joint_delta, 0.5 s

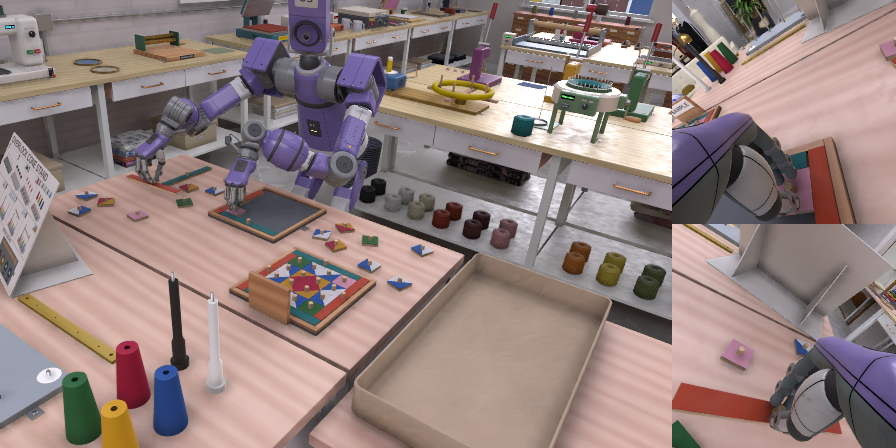R joints 74 36 -34 98 24 -95 52, 608 -251 78, 0 0 -100, 91 -41 0, 5, tips 15 36 124, 24 55 125, 6 57 125, -10 41 65. L joints 75 13 -54 101 12 -103 65, 547 13 38, 0 -1 -100, -98 -22 0, 15, tips 15 -31 125, 24 -60 126, 6 -61 125, -10 -40 64. Torso joints 403. Base. Camera 1781 924 777, -81 -37 -46, -45 89 7

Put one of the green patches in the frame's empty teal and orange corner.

R498478463559526507465498t501501500i500499500m500500500r500500500 L497555551577525442492509t500503500i500493499m500495500r500500501 B500500500
